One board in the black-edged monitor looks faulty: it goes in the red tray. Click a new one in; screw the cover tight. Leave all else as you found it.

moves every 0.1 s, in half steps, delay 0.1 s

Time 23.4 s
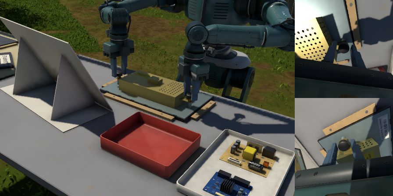C526 R477620539500600500574500568035e461575612 L540618496500600500544500410035e615566503

hold
hold
hold
hold
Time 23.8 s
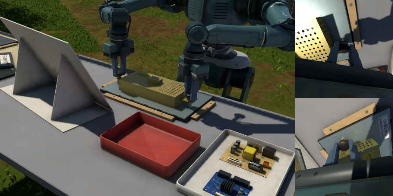C526 R477620539500600500574500568025e461575612 L540618496500600500544500410025e615566503

hold
R500500500500474500500 L500500500500474500500
R500500500500430500500 L500498500498430500500
R500500500500400500500 L500498500498398500500
R500500500500388500500 L500498500498388500500
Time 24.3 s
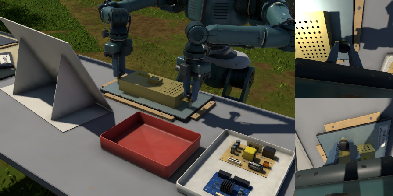C526 R477620539500600500547500588025e461574612 L540618496500600500571500430025e615566503

R500498500500386500500 L500498500498388500500
R500498500498386500500 L500498500498386500500
R500498500498386500500 L500498500498386500500
R500498500498386500500 L502498500496386499500
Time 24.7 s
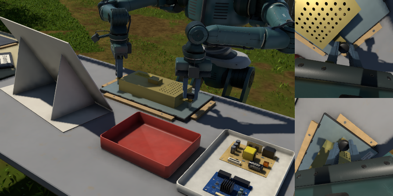C526 R477620539500600500467500595025e460572612 L540618496500600501600500505025e615568504

R500498500498384500500 L502498500496384499500
R500498500498386500500 L502498500498386500500
R500498500498386500500 L502498500498386500500
R500498498498386500500 L502496500498386500500
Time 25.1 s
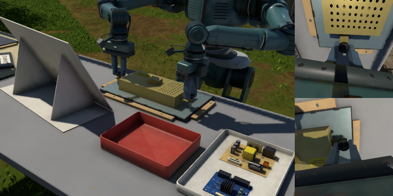C526 R477619539500600501408499539025e460570612 L540618496500600501563500577025e615569504

R500498498498386500500 L502496500498386500500
R500498498498384500500 L502496500498384500500
R500498500499386498500 L500496500496386499500
R500496500499386498500 L500496500496386499500
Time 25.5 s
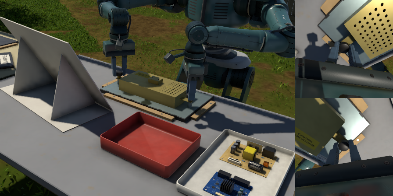C526 R477619539499600501410500457025e459569612 L540618496499600501484499599025e615571504

R500496500499386498500 L502496500496386499500
R500496500499386498500 L502496500496386499500
R500496500499386498500 L502496500496386499500
R500496500500386500500 L500496500499386498500
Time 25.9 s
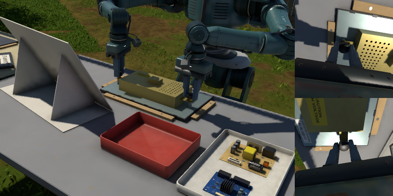C526 R477619539500600500471500404025e459567612 L540618496499600501417499555025e615573505

R500496500500384500500 L500494500499384498500
R500496500500384500500 L500494500499384498500
R500496500500386500500 L500494500499386498500
R500496500498386500500 L500494500498386500500
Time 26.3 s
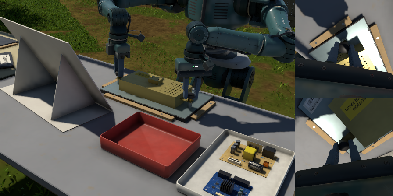C526 R477619539500600500551500414025e459566612 L540618496499600500403499475025e614575505

R502496500498384500500 L500494500498384500500
R502494500498386500500 L500494500498386500500
R500494500498412500500 L500494500498412500500
R502494500498456500500 L502494500498456500500
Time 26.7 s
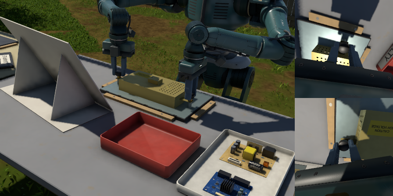C526 R477619539500600501598500479025e459565612 L540618495500600500453500412025e614578506

hold
R500494500498498500500
hold
hold
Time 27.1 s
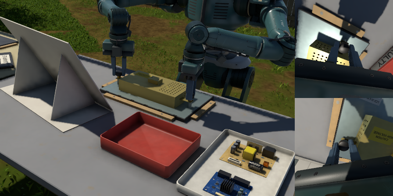C526 R477619539500600500600500491025e459565612 L540618495500600500463500407025e614578506

R500494502498500500510 L502494500498500500510
hold
R501498502
L500504502500500498500
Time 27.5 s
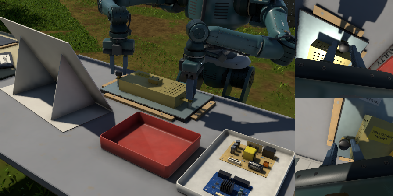C526 R477618539500600500600500491035e459564612 L540617496499600500463499407035e614578506

R500504500502526499500 L500502500500526498500
R500502500502570499500 L500500500500570498500
R500500500500600500500 L500500500502600500500
R500500500500612500500 L500502500502612500500
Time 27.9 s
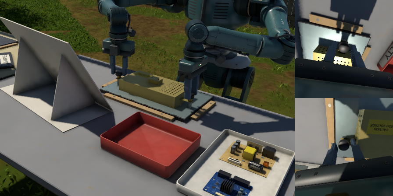C526 R477619539500600500591500459035e459565612 L540617496500600500435500424035e613577506

R500502500500614500500 L500502500500614500500
R500502500500614500500 L500500500500614500500
R502500500500616500500 L500500502502616499500
R502500500500614498500e500500498 L500500500502614499500
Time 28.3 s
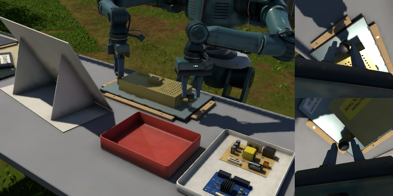C526 R477619539500600500531500405035e459566612 L540617496500600500400500497035e614575505

R500500500502614499500 L500500500500614500500
R498500500502614500500 L500500500500612500500
R500500500500616500500 L500500500502614500500
R500500500500614500500 L500500500502616500500
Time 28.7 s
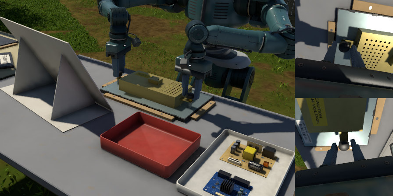C526 R477619539500600500449500414035e459567612 L540617496500600500431500573035e615572504

R500500500500612500500 L500502500500614500500
R502502500500616500500 L500500500500616498500
R502502500500614500500 L500500500500614498500
R500500500502614500500 L498500500502614500500
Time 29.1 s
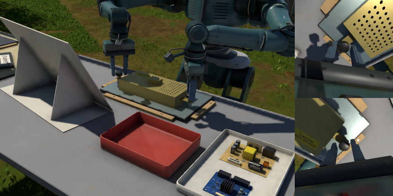C526 R477619539500600500402500479035e459568612 L540617496500600500508500600035e615570504

R500500500502616500500 L500500500502614500500
R500500500500616500500 L500500500502614499500
R500500500500614500500 L500500500500616498500
R500500500500612500500 L500500500500614500500
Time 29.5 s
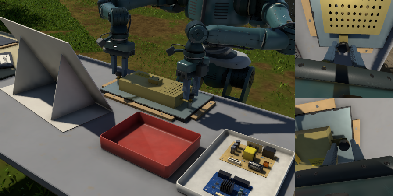C526 R477619539500600500419500559035e460570612 L540618496500600500579500561035e615568504

R500502500500614500500 L500500500502614500500
R500500500500614500500 L500500500502614500500
R500500500500614498500 L500500500502614500500
R500500500500614498500 L500502500500612498500
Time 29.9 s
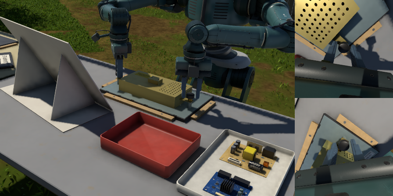C526 R477619539500600500489500599035e460572612 L540618496500600500598500482035e615567503

R500500500500616500500 L500502500500616498500
R500502500502614500500 L500500500500614500500
R500500500502590500500 L500500500502590500500
R500500500500544500500 L500500500500544500500
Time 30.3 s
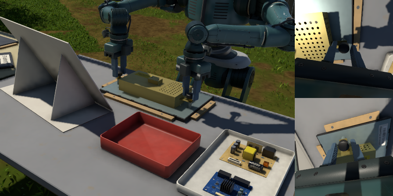C526 R477619539500600500566500575035e461575612 L540618496500600500554500416035e615566503

R500500500500512500500 L500500500500512500500
hold
L500500500
R500500500500498500465 L500500500500500500465
hold
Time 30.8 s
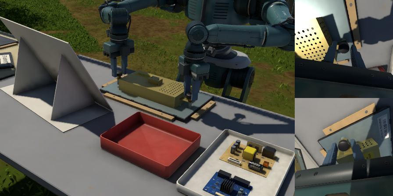C526 R477619539500600500574500568035e461575612 L540618496500600500544500410035e615565503

hold
hold
hold
hold
R500500500500476500500 L500500500500474500500
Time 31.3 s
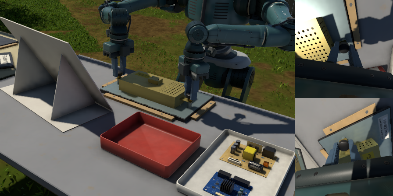C526 R477619539500600500573500568025e461575612 L540618496500600500544500410025e615565503

R500500500500432500500 L500500500500430500500
R500500500500398500500 L500500500498398500500
R500500500500386500500 L500500500498388500500
R500500500498386500500 L500500500498386500500
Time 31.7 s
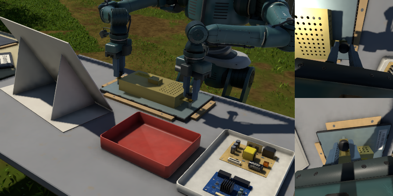C526 R477619539500600500538500592025e461574612 L540618496500600500578500437025e615566503

R500500500498386500500 L500500500498386500500
R500498500500386500500 L500498500498386500500
R500498500500386500500 L502498500498386500500
R500498500498388500500 L502498500498386500500
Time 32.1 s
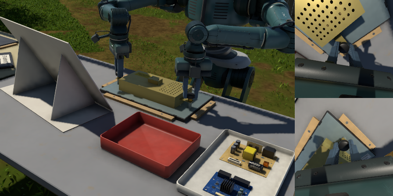C526 R477619539500600500457499590025e460572612 L540618496500600501599500516025e615568504

R500498500498388500500 L502498500498386500500
R500498500498386500500 L502498500498386500500
R500498500498384500500 L502498500498386500500
R500498500498384500500 L502498500498386500500
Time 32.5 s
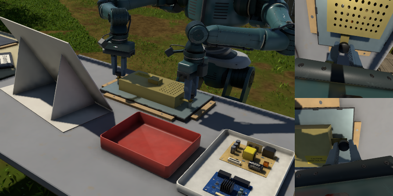C526 R477619539500600500404499529025e460570612 L540618496499600501555500583025e615569504

R500498500498386500500 L502498500498386500500
R500498500498386500500 L502496500499384498500
R500498500498386500500 L502496500499386498500
R500498500499384498500 L502496500498384500500
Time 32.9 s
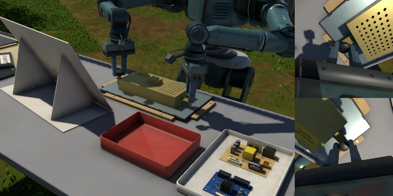C526 R477619539499600500414500449025e459568612 L540618496499600501475499597025e615571504

R500496500499384498500 L502496500496384499500
R500496500498386500500 L502496500496386499500
R500496500500386500500 L502496500498386500500
R500496500500386500500 L502496500498386500500
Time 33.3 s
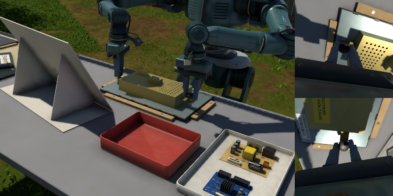C526 R477619539500600500481500402025e459567612 L540618496499600500411499546025e615573505

R500496500498384500500 L502496500499386498500
R500496500498386500500 L502496500499386498500
R500496500498386500500 L500494500498386500500
R500496500498388500500 L500494500499386498500
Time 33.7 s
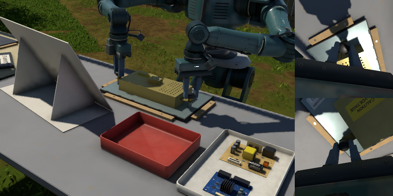C526 R477619539500600500561500421025e459566612 L540618495499600500407499464025e614575505

R500496500498386500500 L500494500499386498500
R500496500498410500500 L500494500498410500500
R500496500498454500500 L502494500498454500500
hold
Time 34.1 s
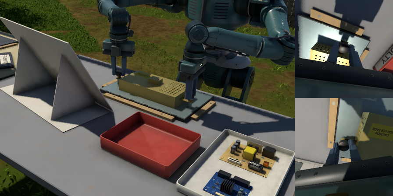C526 R477619539500600500599500485025e459565612 L540618495500600500458500409025e614578506

hold
R500496500498500500510 L500494500500500500510
hold
hold
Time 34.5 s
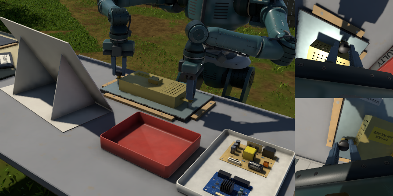C526 R477619539499600500600501491026e459565612 L540617495499600500463500407031e613578506

hold
R501502502500508498500 L500502502499508498500
R501500502500546498500 L501502502500548498500
R500500500502588500500 L500500500500588500500
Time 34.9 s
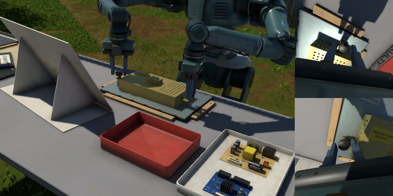C526 R477619539500600500599500489035e459565612 L540617496500600500461500408035e613578506

R500502500502610500500 L500502498502608500500
R500502500500614500500 L500502500502614500500
R500500500500614500500e500500500 L500500500500614500500
R500500500500614498500 L500500502500614500500
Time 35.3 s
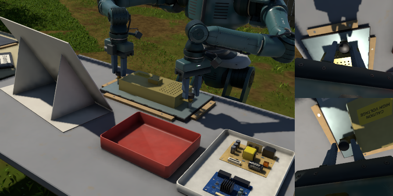C526 R477619539500600500567500426035e459566612 L540617495500600500410500457035e614575505

R500500500500616498500 L500500500502616499500
R500502500500614500500 L500500500502614499500
R500500500502614500500 L500500500500614500500
R502500500502614500500 L500500500500614500500
